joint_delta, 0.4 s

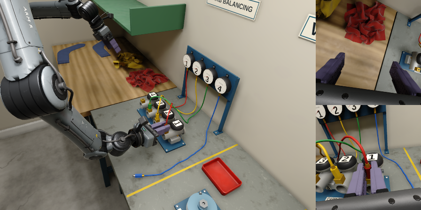R joints -2 38 -64 58 56 18 -118, 409 -356 938, 97 16 -17, 17 -99 1, 14. L joints -14 24 -18 122 -34 -70 -107, 383 164 1069, 44 -11 -89, 12 -98 18, 94. Torso joints 786. Base. Camera 92 -834 1506, 39 67 -63, 88 -47 4

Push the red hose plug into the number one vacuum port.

R500500500500500500500513 L500500500500501500500500 B500500500
